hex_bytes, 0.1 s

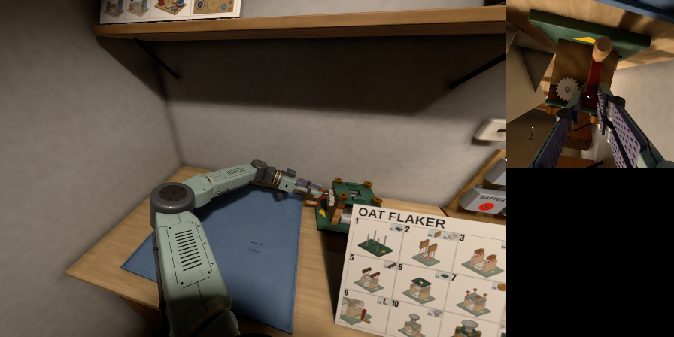R 250 444 503, 94 23 -25, 21 21 96, 21. Base. Camera 549, 0 56 83, 100 0 0

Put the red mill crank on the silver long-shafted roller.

7F7801820800800800E45800800800
